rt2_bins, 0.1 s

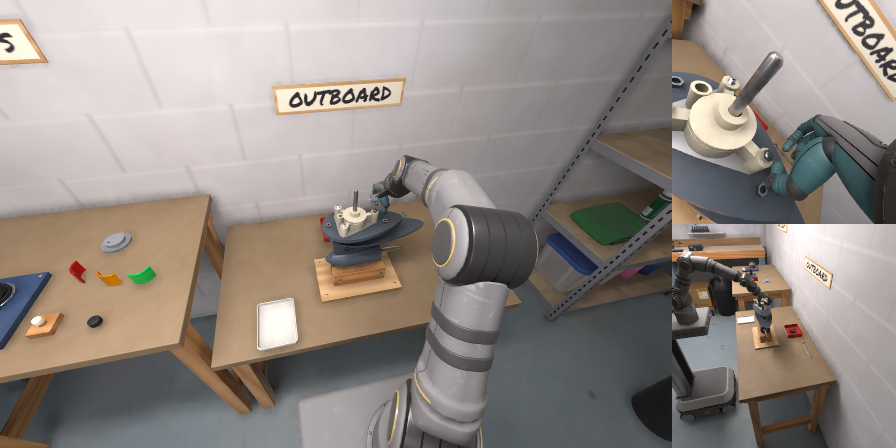R 580 -106 302, 0 0 -100, 100 4 0, 9, tips 15 24 91, 15 55 92, 5 36 63. Base. Head -12 44. Camera 20 142 816, 70 -15 -69, -21 -98 0

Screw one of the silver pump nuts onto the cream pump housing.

0 126 131 128 129 128 153 220 127 128 128 128 128 128 128 128 128 128 128 128 128 128
